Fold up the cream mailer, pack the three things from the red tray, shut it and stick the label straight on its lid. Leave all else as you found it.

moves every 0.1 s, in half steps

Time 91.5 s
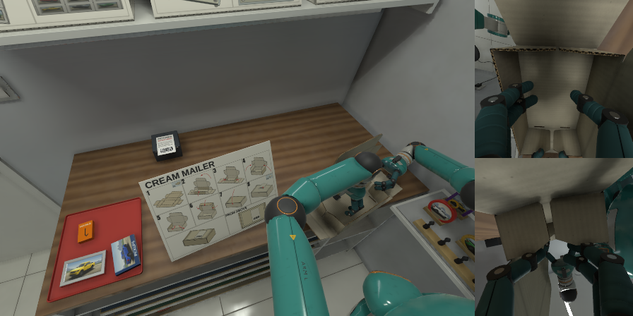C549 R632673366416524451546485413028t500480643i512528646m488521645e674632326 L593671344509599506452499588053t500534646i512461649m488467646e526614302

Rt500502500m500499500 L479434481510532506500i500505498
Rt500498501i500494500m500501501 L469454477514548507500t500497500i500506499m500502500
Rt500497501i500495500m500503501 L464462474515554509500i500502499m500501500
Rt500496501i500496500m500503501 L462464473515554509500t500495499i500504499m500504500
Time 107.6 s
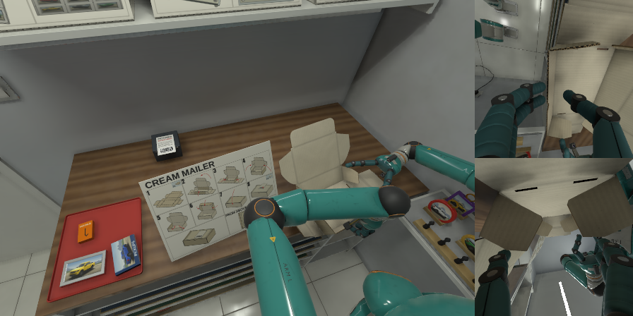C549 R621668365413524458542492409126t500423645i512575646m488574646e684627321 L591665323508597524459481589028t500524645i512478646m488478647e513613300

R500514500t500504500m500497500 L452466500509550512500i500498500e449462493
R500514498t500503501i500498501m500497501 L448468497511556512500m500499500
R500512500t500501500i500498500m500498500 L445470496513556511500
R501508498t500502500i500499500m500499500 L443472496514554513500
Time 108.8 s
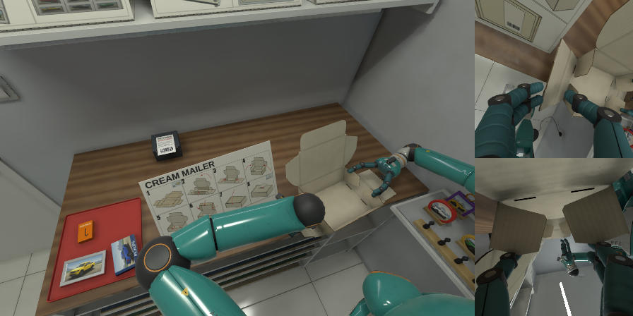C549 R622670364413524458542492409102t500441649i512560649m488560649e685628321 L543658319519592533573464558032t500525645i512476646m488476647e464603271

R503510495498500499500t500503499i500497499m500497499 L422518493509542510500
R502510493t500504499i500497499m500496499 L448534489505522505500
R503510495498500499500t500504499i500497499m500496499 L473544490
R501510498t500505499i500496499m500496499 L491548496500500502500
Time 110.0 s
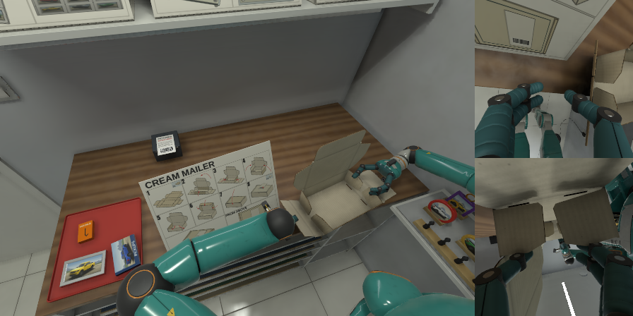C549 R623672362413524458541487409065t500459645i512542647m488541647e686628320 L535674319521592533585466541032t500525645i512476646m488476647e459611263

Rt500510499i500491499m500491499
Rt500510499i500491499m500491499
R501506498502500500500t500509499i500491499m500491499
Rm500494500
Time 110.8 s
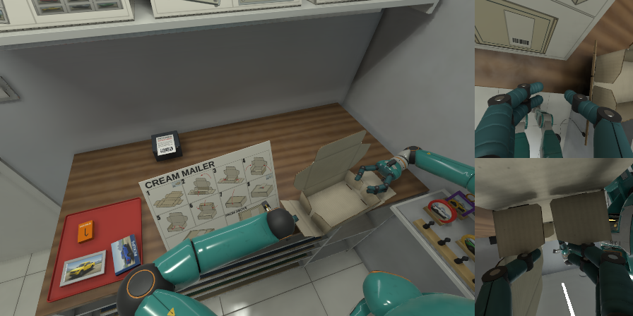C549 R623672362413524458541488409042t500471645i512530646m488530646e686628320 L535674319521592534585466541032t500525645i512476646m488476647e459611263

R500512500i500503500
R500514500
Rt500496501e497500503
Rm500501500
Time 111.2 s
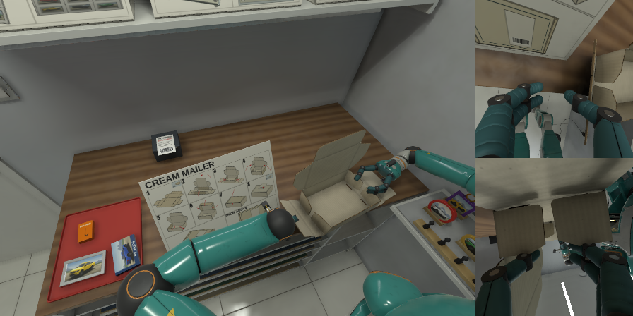C549 R623672362413524458541488409045t500470645i512531646m488532647e685628320 L535674319521592534585466541032t500525645i512476646m488476647e459611263

hold
Rm500501500
R501514498 L503498503
R503516495 L508498506
R503516495t500496500i500502501m500501500 L512496507
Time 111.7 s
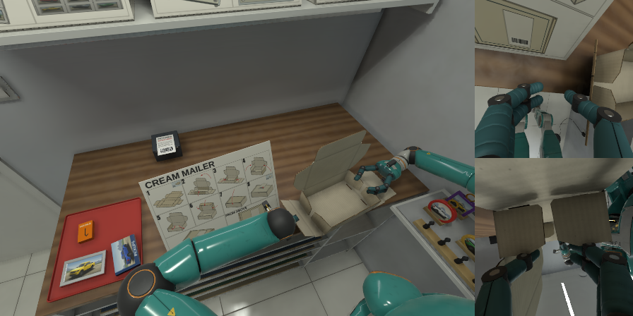C549 R623672362413524458541488409046t500469645i512531646m488533647e686628320 L536674319521592534585466541032t500525645i512476646m488476647e459611264

L514496507t500501501
L518490508
L524482512
L529476515t500501500
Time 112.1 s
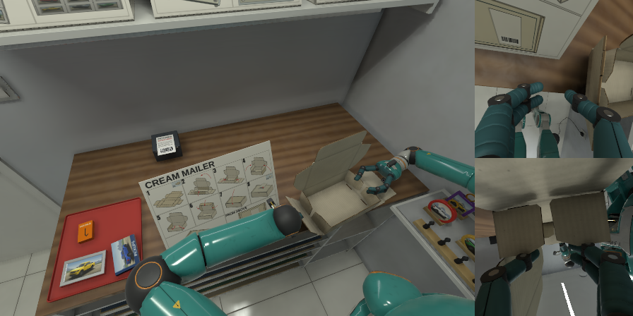C549 R623673362413524458541488409046t500469645i512530646m488534647e686628320 L540672321521592534585466541033t500526646i512476646m488476647e462611268

L529472515
L529472515e522480527
L531474515
L533478516
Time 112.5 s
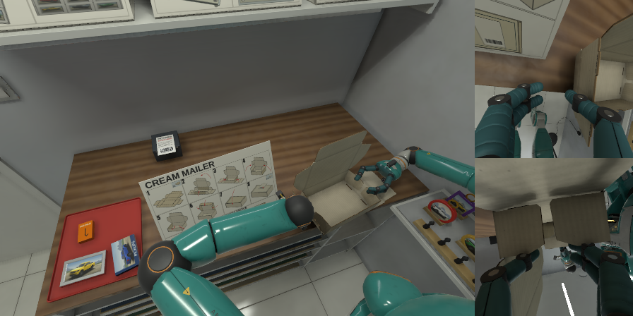C549 R623673362413524458541488409046t500469645i512530646m488534647e686627320 L546666324521592534585466541033t500526646i512476646m488476647e466608274

L536480518
L536484518
L536488520
L538490519t500500499
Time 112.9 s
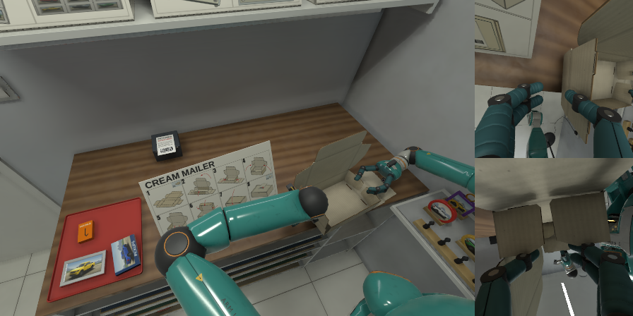C549 R623673362413524458541488409046t500469645i512530646m488534647e686627320 L554662327521592533585466541033t500526646i512476646m488476647e473607280

L538490519
L531492515
hold
L503500503t500500501
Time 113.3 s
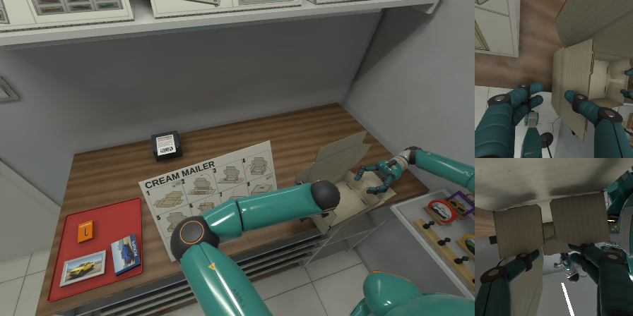C549 R623673362413524458541488409046t500469645i512530646m488534647e686627320 L560661330521592534585466541032t500525645i512476646m488476647e478606285

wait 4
L500502502
L501502504
Lt500501500
hold
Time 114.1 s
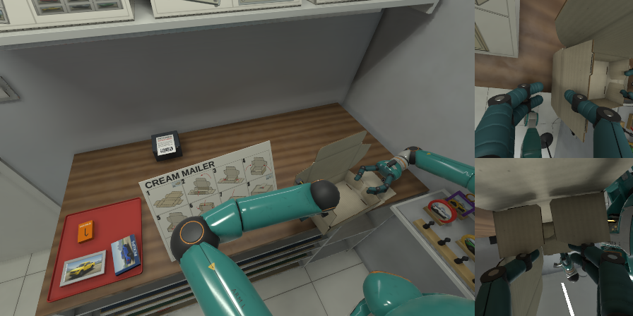C549 R623673362413524458541488409046t500469645i512530646m488534647e686627320 L559661330521592534585466541032t500525646i512476646m488476647e478607285

hold
L503506503505500486500t500504500i500497500m500497500
L505512505511500472500t500506500i500496500m500496500
L503516503515500469500t500508500i500494500m500495500
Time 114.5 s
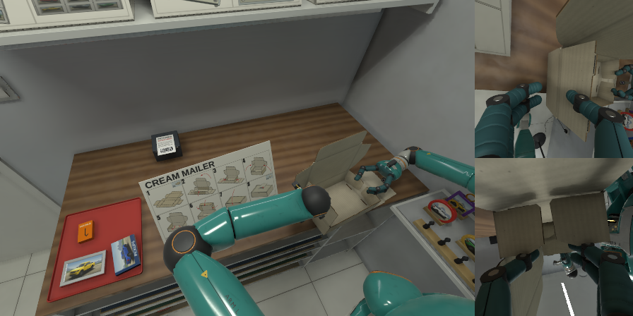C549 R623673362413524458541488409046t500469645i512530646m488534647e686627320 L560662331532586539580453538039t500529645i512473646m488473647e474611282

L503516503515500469500t500507500i500496500
L506516507515500469500t500509500i500495500m500495500
L508518506515500469500t500508500i500496500m500495500e472544462
L512520507513500472500t500509500i500495500m500495500e481546466
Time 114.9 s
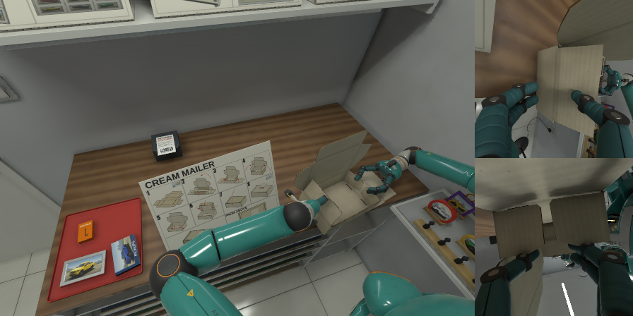C549 R623673362413524458541488409046t500469645i512530646m488534647e686627320 L562666332550572547567433532052t500536645i512468646m488468647e467621273

L515522509512500474500e490554470
L519522510511500479500e498550478
L519524512508500483500t500499500i500501500m500501500
L521522511t500496500
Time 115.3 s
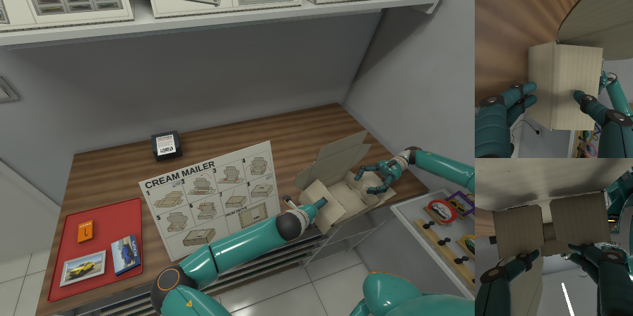C549 R623673362413524458541488409046t500469645i512530646m488534647e686628320 L566670334560561552556422527056t500538645i512466646m488466647e466631268

L521520511500500500500t500495500i500505500m500505500
L517518510494500510500t500496501m500505500
L512516507490500519500t500492500i500505500m500505500
L507512504489500523500t500489500i500505500m500505500
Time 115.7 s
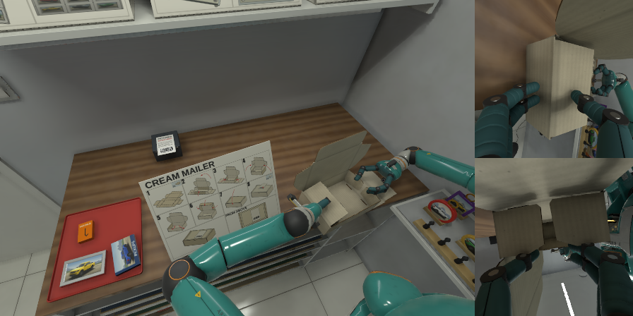C549 R623673362413524458541488409046t500469645i512530646m488534647e686627320 L569673335555567550562427530046t500534646i512471646m488471647e470632272

L505510503488500524500t500488500i500505500m500505500
L502506501488500524500t500495500i500505500m500505500
L502504501488500526500t500500499i500505500m500505500
L502504501488498526500i500505500m500500499
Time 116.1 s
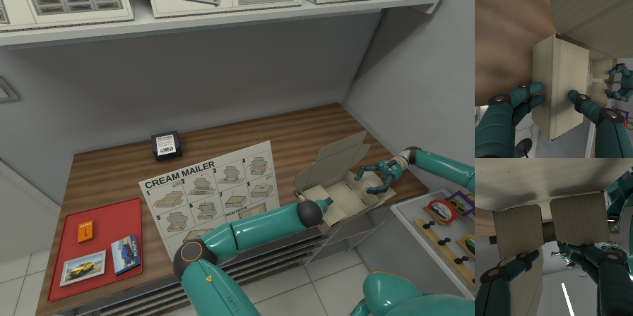C549 R623673362413524458541488409046t500469645i512530646m488534647e686628320 L569674336542580544574442535038t500531646i512476646m488476647e476626280

L505504503488500524500t500492498i500503499m500504499
L505504503488500524500
L504504501488500526500t500491499
L502506501488500526500
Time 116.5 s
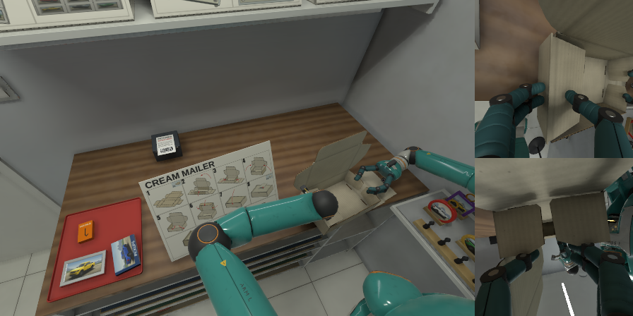C549 R623673362413524458541488409046t500469645i512530646m488534647e686627320 L570674336526589537582459540030t500526645i512479645m488478646e484620288

L504506501488500524500i500501500m500503499
L502508501488500524500
L502508501488500524500
L502508500488500524500t500496499m500501500
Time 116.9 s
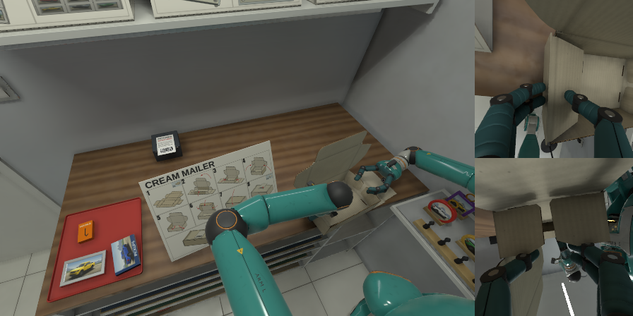C549 R623673362413524458541488409046t500469645i512530646m488534647e686627320 L570675336511595529588477542028t500525644i512480645m488480645e493615294

L502510500488500526500e547476523
L503518497499500527500
L506524492509498527500t500497500
L508526490515498527500
